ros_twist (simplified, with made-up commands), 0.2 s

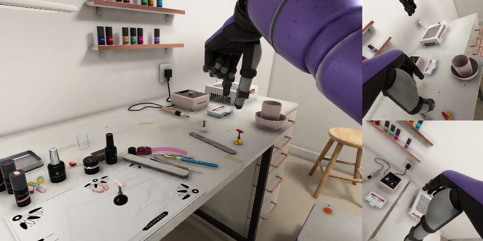R 660 70 300, 0 0 -100, 100 0 0, 168, tips 26 -18 216, 37 182 218, 7 183 219, -22 184 213, -49 181 180. L 585 390 131, 6 -2 -100, -78 63 -6, 54, tips 26 -26 217, 27 -137 219, 11 -76 130, -17 -71 115, -37 -69 104. Camera 234 1041 314, 61 -71 -36, -75 -66 4

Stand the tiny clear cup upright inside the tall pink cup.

right_twist: {linear: {x: 0.000, y: 0.000, z: 0.000}, angular: {x: 0.00, y: 0.00, z: 0.00}}
right_gripper: {position: 0.168}
right_thumb: {thumb_x: 0.000, thumb_y: 0.000, thumb_z: 0.000}
right_index: {index_x: 0.000, index_y: 0.000, index_z: 0.000}
right_middle: {middle_x: 0.000, middle_y: 0.000, middle_z: 0.000}
right_ring: {ring_x: 0.000, ring_y: 0.000, ring_z: 0.000}
right_little: {little_x: 0.000, little_y: 0.000, little_z: 0.000}
left_twist: {linear: {x: 0.087, y: 0.188, z: -0.017}, angular: {x: -0.02, y: -0.07, z: 0.68}}
left_gripper: {position: 0.054}
left_thumb: {thumb_x: 0.000, thumb_y: 0.000, thumb_z: 0.000}
left_index: {index_x: 0.000, index_y: 0.000, index_z: 0.000}
left_middle: {middle_x: 0.000, middle_y: 0.000, middle_z: 0.000}
left_ring: {ring_x: 0.000, ring_y: 0.000, ring_z: 0.000}
left_little: {little_x: 0.000, little_y: 0.000, little_z: 0.000}
